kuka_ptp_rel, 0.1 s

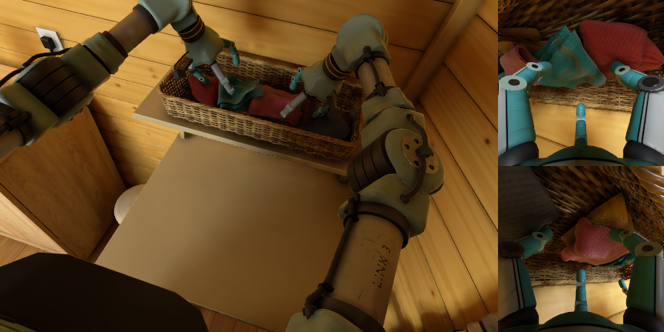R joints 87 19 -73 41 119 -94 -44, 722 -159 392, 21 35 -91, -7 94 35, 92, tips 0 -55 147, 47 27 147, -47 27 147. L joints 79 6 -45 43 89 -99 -24, 740 50 406, 33 -35 -88, -8 91 -40, 93, tips 0 55 147, 47 -27 147, -47 -27 147. Torso joints 508. Base. Camera 118 -174 874, 60 13 -79, 29 -95 7

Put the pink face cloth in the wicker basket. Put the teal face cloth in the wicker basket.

R: PTP_REL {A1 0.68, A2 0.01, A3 0.23, A4 -0.25, A5 0.50, A6 -1.01, A7 0.39}
R: GRIP(99.2)
L: PTP_REL {A1 0.62, A2 0.04, A3 0.19, A4 -0.02, A5 0.52, A6 -0.87, A7 0.46}
L: GRIP(100.1)
